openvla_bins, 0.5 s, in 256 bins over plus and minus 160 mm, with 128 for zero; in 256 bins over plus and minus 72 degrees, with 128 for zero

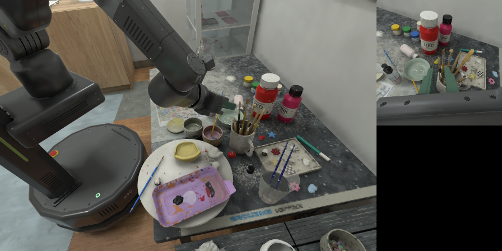R 125 -65 560, 76 10 64, 55 43 -72, 20. Camera 548, -7 -70 -71

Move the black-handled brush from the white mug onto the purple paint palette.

148 130 144 128 128 128 46
